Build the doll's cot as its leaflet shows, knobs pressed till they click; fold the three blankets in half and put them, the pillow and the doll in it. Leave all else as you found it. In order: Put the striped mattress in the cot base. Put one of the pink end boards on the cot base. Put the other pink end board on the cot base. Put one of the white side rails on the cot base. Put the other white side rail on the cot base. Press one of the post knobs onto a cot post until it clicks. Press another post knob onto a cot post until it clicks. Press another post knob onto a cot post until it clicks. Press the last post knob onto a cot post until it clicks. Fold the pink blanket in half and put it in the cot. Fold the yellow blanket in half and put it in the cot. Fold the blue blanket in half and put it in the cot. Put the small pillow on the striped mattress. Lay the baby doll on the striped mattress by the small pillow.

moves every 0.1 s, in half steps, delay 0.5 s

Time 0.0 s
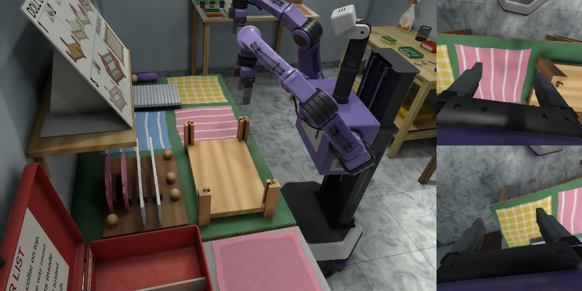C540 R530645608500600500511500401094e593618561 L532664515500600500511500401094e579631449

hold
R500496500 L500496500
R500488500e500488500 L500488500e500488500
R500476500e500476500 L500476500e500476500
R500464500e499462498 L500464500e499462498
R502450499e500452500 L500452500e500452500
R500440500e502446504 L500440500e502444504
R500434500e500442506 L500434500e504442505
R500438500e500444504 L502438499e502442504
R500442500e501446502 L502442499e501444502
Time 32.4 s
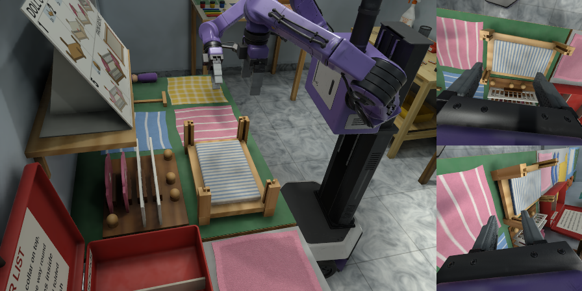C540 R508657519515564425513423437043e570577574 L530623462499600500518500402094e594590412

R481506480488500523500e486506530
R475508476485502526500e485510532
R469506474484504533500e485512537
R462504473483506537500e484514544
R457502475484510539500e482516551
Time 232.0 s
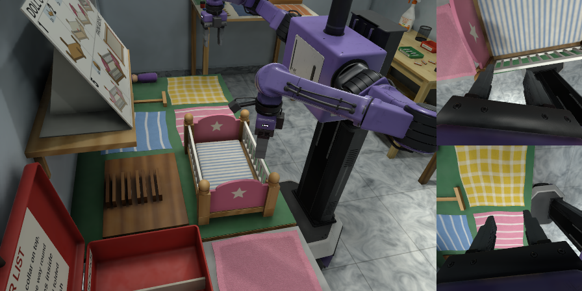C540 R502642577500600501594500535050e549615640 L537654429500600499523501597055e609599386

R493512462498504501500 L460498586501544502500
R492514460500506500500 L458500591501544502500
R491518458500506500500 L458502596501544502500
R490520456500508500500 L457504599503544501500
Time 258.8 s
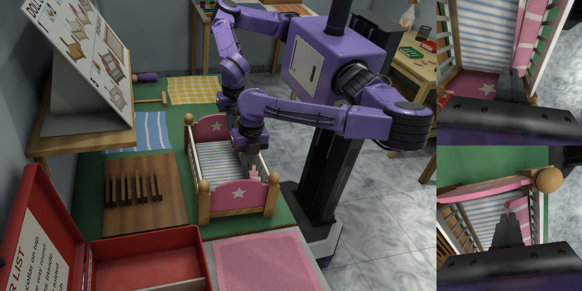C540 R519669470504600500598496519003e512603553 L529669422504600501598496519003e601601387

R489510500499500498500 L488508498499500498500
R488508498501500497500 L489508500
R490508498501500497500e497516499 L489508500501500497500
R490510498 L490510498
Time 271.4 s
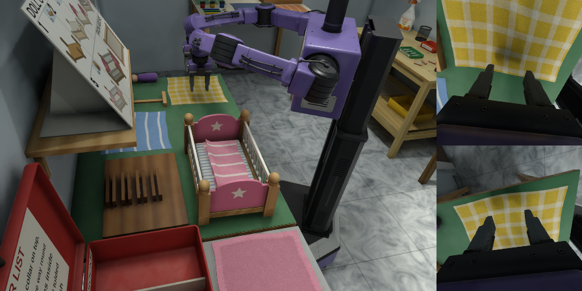C540 R481689613500600500598500519055e562627636 L490689567500600500598500519055e513609490

R500512500 L499512498
R501520502 L499522498
R501528502 L500528500
R501532502501502497500 L500532500
R501534502 L500532500
R501534502e500522494 L500534500501502497500
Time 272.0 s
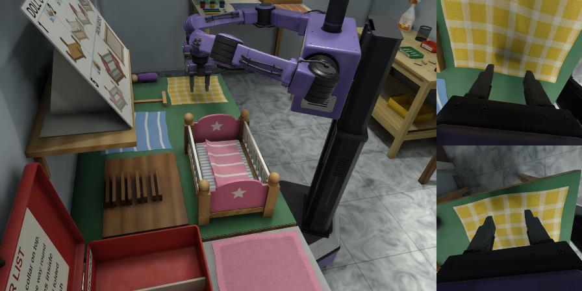C540 R481690613499600500598501519055e562627636 L490690567500600500598500519055e513610490

R500532500 L500532500
R500528500 L500528500
R501522502 L500522500
hold
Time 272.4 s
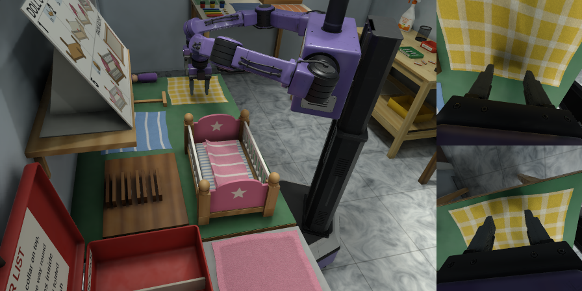C540 R481696614501600500598499518055e561629635 L490696566500600500598500519055e512613491

R500506500
L500502500
hold
hold
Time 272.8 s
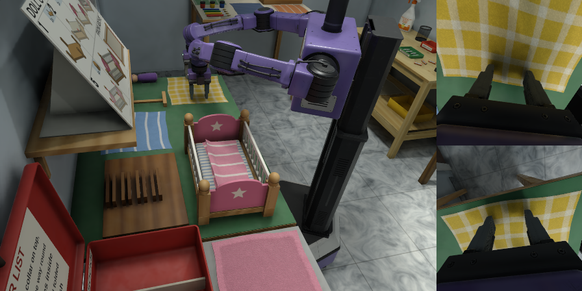C540 R481701614501600500598499518055e561632634 L490700567501600500598499518055e512616491

hold
R500500500
R500502500 L500504500
R500504500 L500506500
R502506499 L500508500
R500506500 L500508500
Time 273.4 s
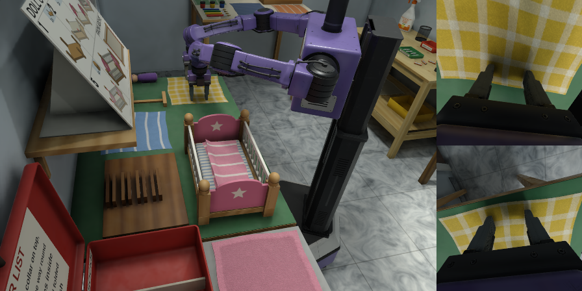C540 R481701614501600500598499518055e561632634 L490701567501600500598499518055e513616491

R500506500 L500508500
R500506500
R500508500
hold
hold
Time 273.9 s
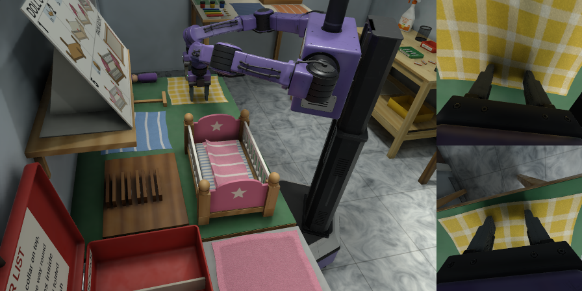C540 R481702614501600500598499518055e561632634 L490702567501600500598499518055e513617492

R500506500
hold
R500506500500500500490 L500506500500500500490
R500506500500500500490 L500506500500500500490
hold
R500508500499500498504 L500508500500500500504
R500508500499500498497 L499508498500500500497
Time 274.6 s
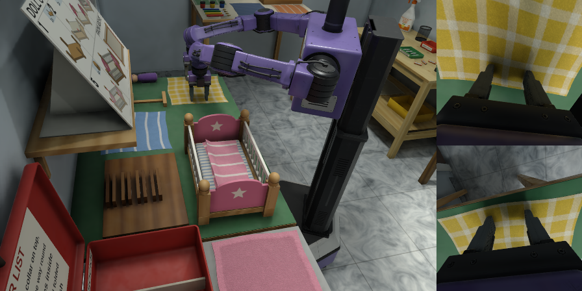C540 R481702614500600500598500518055e561633634 L490702567500600500598500518055e513617492

R501506502 L500506500
hold
hold
R501508502500500500493 L497508499499500498492
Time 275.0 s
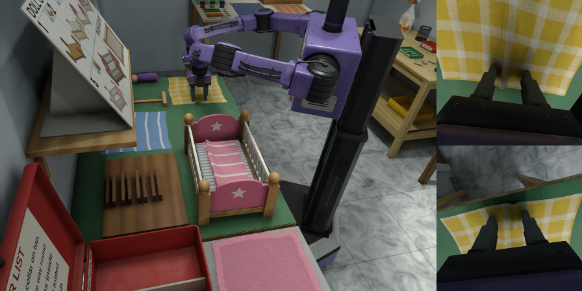C540 R481702614500600500598500518049e561633634 L490702567500600500598500518049e513617492

hold
hold
R498506501 L500506500500500500503
R498506501499500498495 L500506500500500500496
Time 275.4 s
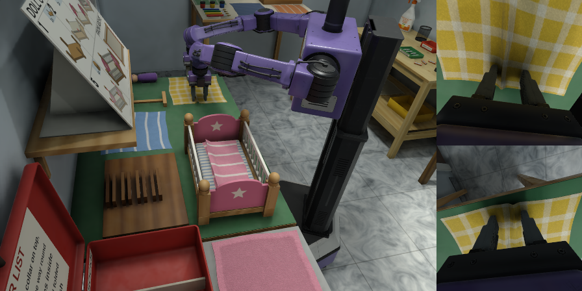C540 R481702614500600500598500518043e561633634 L490702567500600500598500518043e513617492

hold
L497508499
R501508502
R501508502500500500493 L500506500500500500493
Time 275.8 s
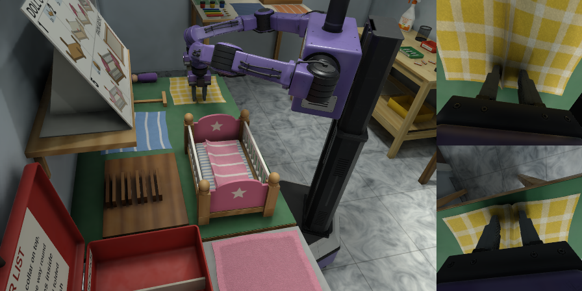C540 R481702614500600500598500518036e561633634 L490702567500600500598500518035e513617492

hold
L500508500
hold
R498506501500500500495 L500506500499500498494
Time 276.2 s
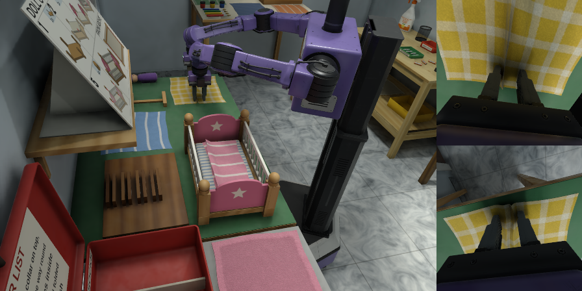C540 R481702614500600500598500518031e561633634 L490702567500600500598500518032e513617492

hold
R498508501
L498508501
R500506500500500500493 L498508501502500499494
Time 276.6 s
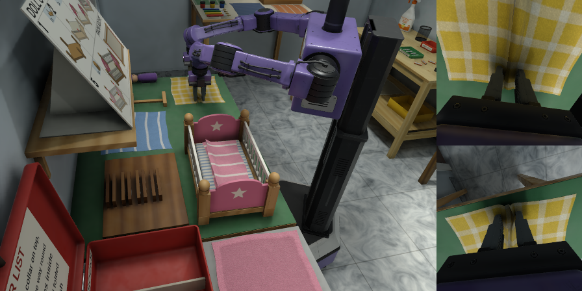C540 R481702614500600500598500518024e561632634 L490702567500600500598500518025e513617492

hold
L500508500
R498508501
R498508501499500498496 L500506500500500500495
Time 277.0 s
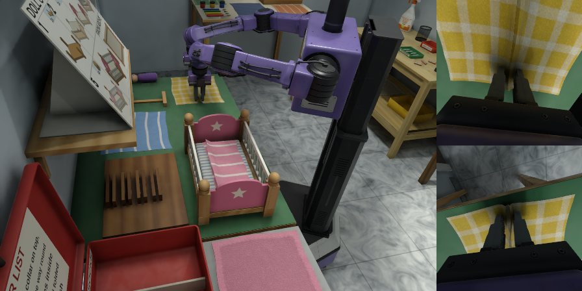C540 R481702614500600500598500518020e561632634 L490702567500600500598500518019e513617492

hold
hold
R501506502 L500508500
R501508502500500500495 L500508500500500500495
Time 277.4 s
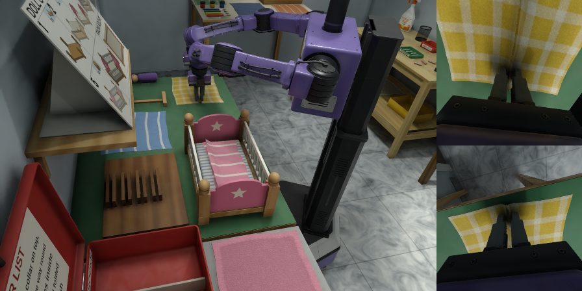C540 R481702614500600500598500518013e561632634 L490702567500600500598500518014e513617492

R501508502500500500495
hold
hold
L500506500
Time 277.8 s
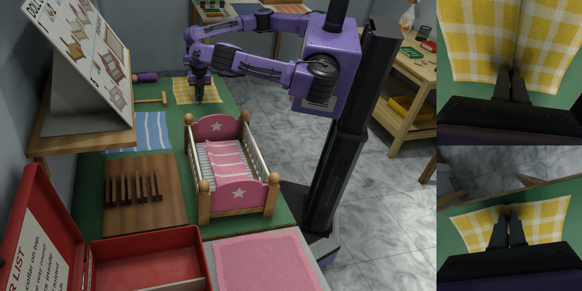C540 R481702614500600500598500518009e561632634 L490702567500600500598500518008e513617492

R501508502499500498490
hold
L500508500
hold
hold
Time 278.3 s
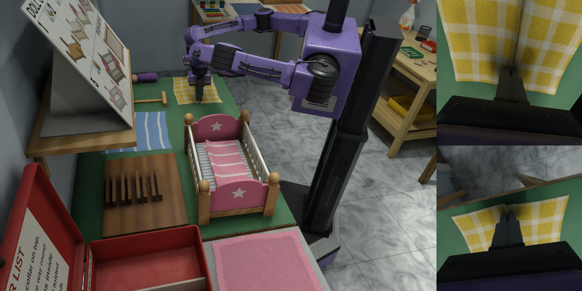C540 R481702614500600500598500517003e561632634 L490702567500600500598500518003e513617492

hold
L500506500
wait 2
R501504502 L500504500
R501500502 L500500500
R501496502 L500494500499500498500
R501488502 L500488500
R500480500 L499480498
R500474500 L499474498
R500470500503500501500 L501470497500502500500
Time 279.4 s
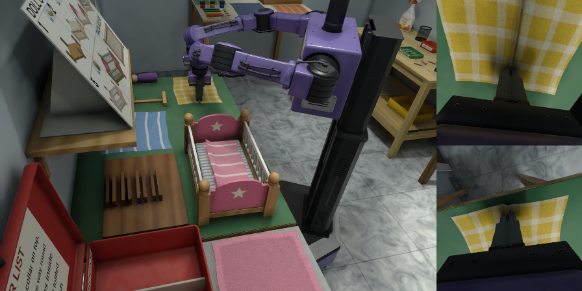C540 R481702614500600500598500517003e561632634 L490702567500600500598500518003e513617491

R500466500 L502466499
R500462500 L500462500
R500460500 L500460500
R500454500e502488504 L500456500
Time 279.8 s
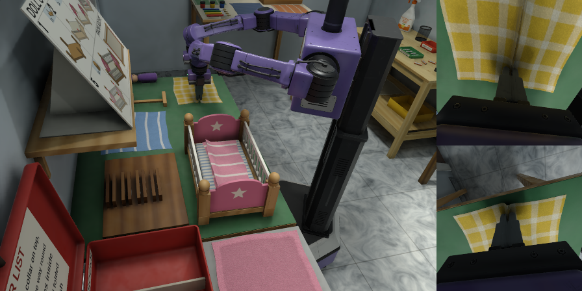C540 R481699614501600500598499518003e561631635 L490699567500600500598500518003e512615491

R500452500e502486504 L500452500
R500450500 L500450500
R500450500 L500448500
R500448500 L500448500
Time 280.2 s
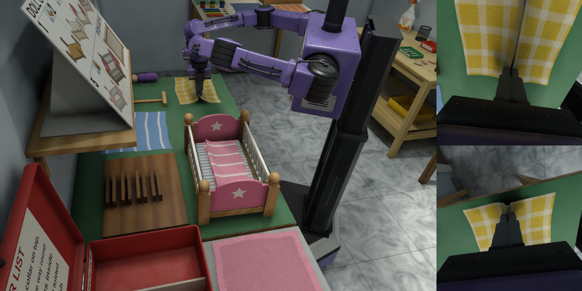C540 R481692614500600501598500517003e561628635 L490692567500600500599500517003e512612490

R500448500 L500448500
R500448500 L500448500
R499448498 L499448498
R501446497 L503446497
